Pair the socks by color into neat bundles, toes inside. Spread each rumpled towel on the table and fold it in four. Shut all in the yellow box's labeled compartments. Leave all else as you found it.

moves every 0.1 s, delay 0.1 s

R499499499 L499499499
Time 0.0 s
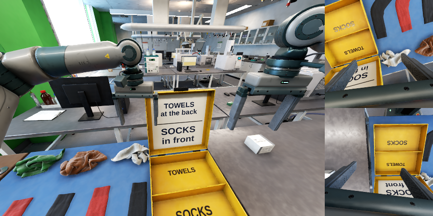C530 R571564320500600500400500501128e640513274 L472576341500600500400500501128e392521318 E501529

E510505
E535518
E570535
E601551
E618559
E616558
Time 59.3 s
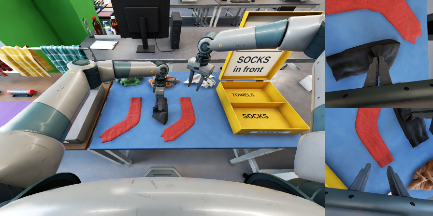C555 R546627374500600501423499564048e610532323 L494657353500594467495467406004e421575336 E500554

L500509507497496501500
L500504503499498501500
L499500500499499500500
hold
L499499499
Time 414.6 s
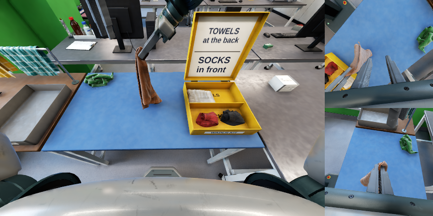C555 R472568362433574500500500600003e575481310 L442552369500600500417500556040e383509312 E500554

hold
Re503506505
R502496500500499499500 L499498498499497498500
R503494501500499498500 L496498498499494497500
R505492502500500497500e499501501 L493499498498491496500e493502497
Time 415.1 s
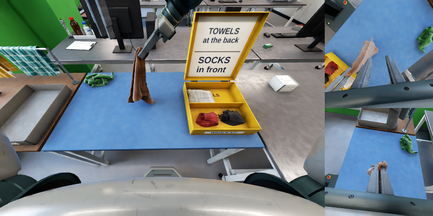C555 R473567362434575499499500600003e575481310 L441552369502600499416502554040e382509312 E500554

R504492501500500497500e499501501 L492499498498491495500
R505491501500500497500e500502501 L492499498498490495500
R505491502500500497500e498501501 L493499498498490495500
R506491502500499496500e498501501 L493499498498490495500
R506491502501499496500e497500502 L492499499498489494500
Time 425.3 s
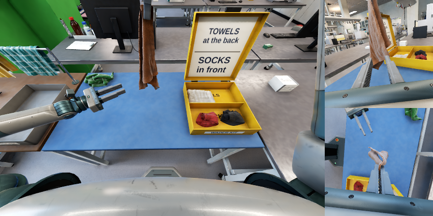C555 R482538375485599499499501600003e549482312 L445607353582503558558500418037e336575256 E500554

L512501496500497500500e504518498
L514500496e505527494
L512500496500497500500e507536488
L505500497500495500500e507538481
L504500496500494500500e512546477
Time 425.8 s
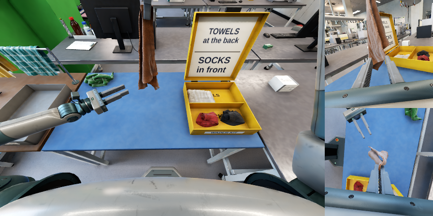C555 R482538375485599499499501600003e549482312 L449608352579504561561500421037e338586252 E500554

L506500496501492500500e518558472
L510500496501491500500e527569470
L510501496500490500500
L512501496500489500500
L515502495500487500500e554579472
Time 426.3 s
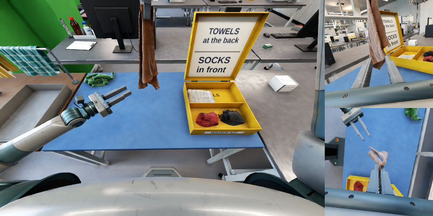C555 R482538375486599499499501600003e549482312 L452609351572504569569500428037e349612240 E500554

L516502497500485500500e559575477
L516501498500485500500e558563484
L516501499500487500500e554551490
L515501499500488500500e550542493
L512500499500491500500
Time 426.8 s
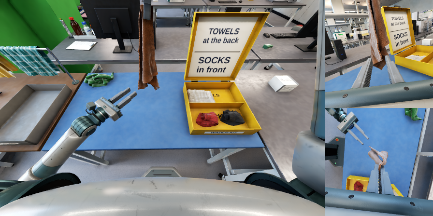C555 R482538375485599499499501600003e549482313 L458610350557504582582500443037e372638233 E500554

hold
hold
hold
hold
L501499500500500500495
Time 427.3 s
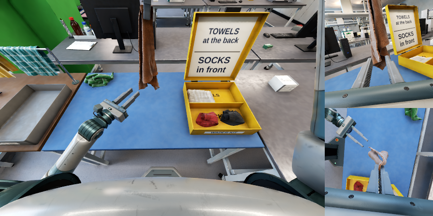C555 R482538375486599499499501600003e548482313 L460610350552504585585500448037e378643232 E500554

L503499502
L505499505e499500511
L507500509e499499516
L508500512e498498520
L509500514e498497522
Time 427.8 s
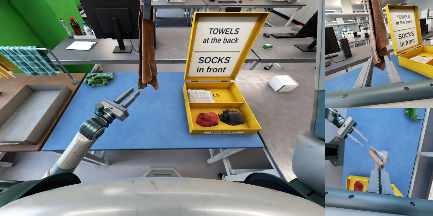C555 R482538375485599499499501600003e548482313 L462610352552504585586500448032e378643236 E500554

L510500514e497496524
L510500514501500500500e497496523
L510500513e498496522
L509500512
L507500510
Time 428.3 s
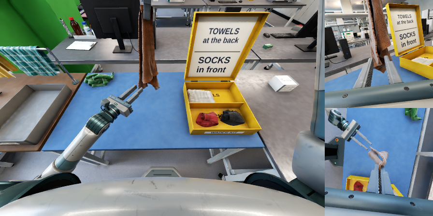C555 R482538375486599499499501600003e548482312 L465610359552503586586500448032e377641245 E500554

hold
hold
hold
hold
hold
L501499499500500500492
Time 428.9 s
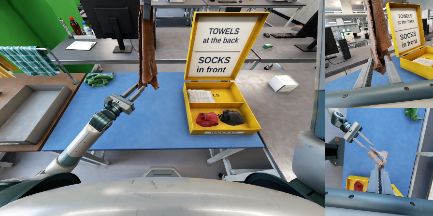C555 R482538375486599499499501600003e548482312 L466611361552503585585500448032e378642247 E500554

hold
L501499499500500500492
hold
L501499499500500500493
hold
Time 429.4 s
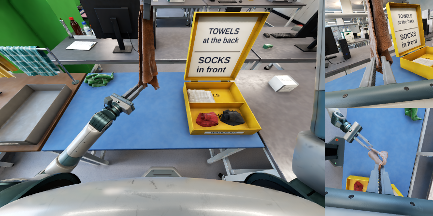C555 R482538375486599499499501600003e548482312 L466611361552503585585500448008e378642247 E500554

L501499499500500500497
hold
L501499499500500501497
hold
hold
